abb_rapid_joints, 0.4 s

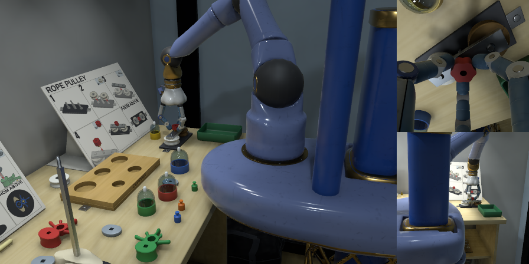R joints -110 -53 -132 97 -49 52 153, 454 -297 60, 0 -1 -100, -90 -43 0, 27, tips 0 -21 146, 19 11 146, -19 11 146. Torso joints 588. Base. Camera -30 780 494, 32 -87 -36, -94 -33 -3
MoveAbsJ [-110.3,-53.3,-132.3,97.1,-49.3,52.3,152.8], vmax, fine, tool0;
g_MoveTo 26.9;
Set_thumb [0.0,-20.7,145.7];
Set_index [18.6,11.3,145.6];
Set_middle [-19.0,11.0,146.0];
Set_torso [588.1];
Set_base [0.0,0.0,0.0];

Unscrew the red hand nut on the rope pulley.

MoveAbsJ [-104.7,-58.8,-123.0,97.4,-58.2,57.5,105.1], vmax, fine, tool0;
g_MoveTo 11.3;
Set_thumb [0.0,-13.6,142.5];
Set_index [9.2,4.5,141.2];
Set_middle [-7.8,4.6,140.5];
